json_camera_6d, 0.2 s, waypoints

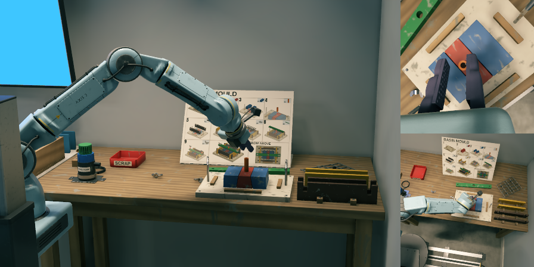R 159 47 1863, 48 61 63, 71 16 -69, 23. Base. Camera 631, -2 -97 -24
{"arm": {"position": [0.159, 0.047, 1.863], "rotation": [0.519, -0.778, 0.354, 0.707, 0.158, -0.689], "gripper": 0.023}, "base": [0.000, 0.000, 0.000]}

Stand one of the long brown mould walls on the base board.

{"arm": {"position": [0.159, 0.048, 1.863], "rotation": [0.519, -0.778, 0.354, 0.707, 0.158, -0.689], "gripper": 0.023}, "base": [0.000, -0.003, 0.000]}
